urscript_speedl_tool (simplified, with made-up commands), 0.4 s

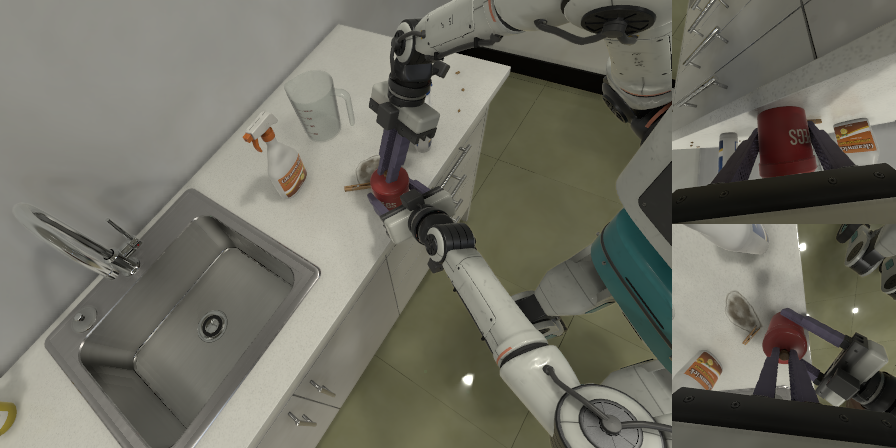R -23 612 463, -28 94 -20, 57 -1 -82, 17. L -26 689 470, -36 50 79, -91 0 -42, 75. Camera 1554, -18 85 49, 98 21 0

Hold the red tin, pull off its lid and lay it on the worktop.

right: speedl(in_tool([-0.017, 0.000, -0.044, 0.00, 0.00, 0.00]), a=5)
right: rq_move(255)
left: speedl(in_tool([0.009, 0.000, 0.006, 0.00, 0.00, 0.00]), a=5)
left: rq_move(125)
